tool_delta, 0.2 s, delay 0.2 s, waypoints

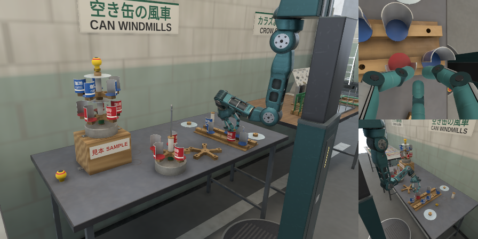R 326 528 1438, 48 87 10, 22 0 -98, 15, tips 0 -16 152, 14 8 152, -14 8 152. Base. Camera 643, 1 32 95, 100 -2 0

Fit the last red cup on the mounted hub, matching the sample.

R503498507501501500501t500500501i500500500m500501500 B500500500
